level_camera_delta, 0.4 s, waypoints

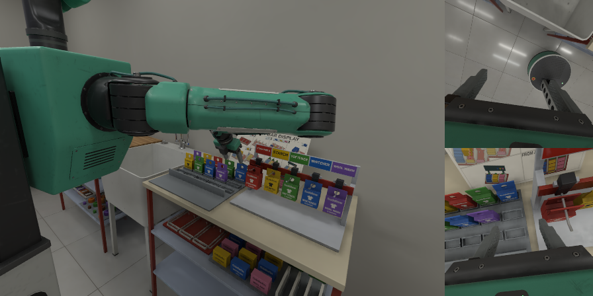R 67 297 865, 34 82 46, 80 0 -60, 70. L -751 106 1044, 0 100 0, 92 0 -38, 110. Base. Camera 481, 2 28 96, 100 -6 0

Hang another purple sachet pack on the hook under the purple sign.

R433567594500498500500 L499499499500500500500 B500500500
